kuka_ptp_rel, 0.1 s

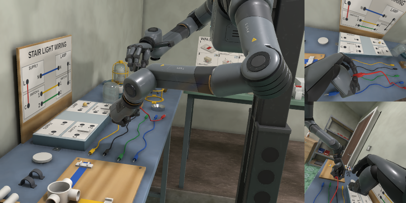R joints 25 69 -63 123 -41 12 102, 383 6 1101, 3 58 -82, 39 75 54, 27, tips 17 25 123, 25 68 124, 6 69 124, -13 41 67. L joints -17 58 -23 129 61 -44 57, 377 163 969, -27 -74 -62, -90 -3 43, 0, tips 17 -34 108, 25 -56 109, 6 -45 64, -14 -43 56. Torso joints 832. Base. Camera 193 1232 1366, 10 -95 -30, -99 -12 6

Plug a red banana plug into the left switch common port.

R: PTP_REL {A1 4.77, A2 -2.94, A3 -4.62, A4 -1.22, A5 -0.82, A6 -3.37, A7 2.12}
R: GRIP(27.6)
L: PTP_REL {A1 2.29, A2 -0.58, A3 0.25, A4 -2.10, A5 6.63, A6 -1.07, A7 -4.31}
